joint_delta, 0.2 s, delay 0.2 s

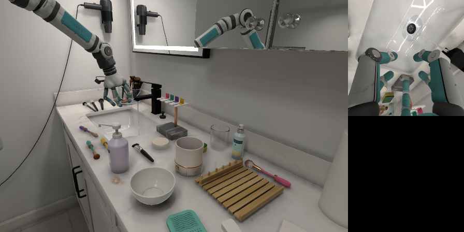R joints 17 29 96 -8 38 44, 658 -209 145, 25 -17 -95, 53 -80 28, 66, tips 0 -43 146, 38 -12 145, 24 32 145, -24 32 145, -38 -12 145. Torso joints 700. Base. Camera -173 -737 415, 90 27 -34, 29 -96 2

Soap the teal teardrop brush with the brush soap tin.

R533429664555487092496t500500501i502499502m501502502r498502502l498499502
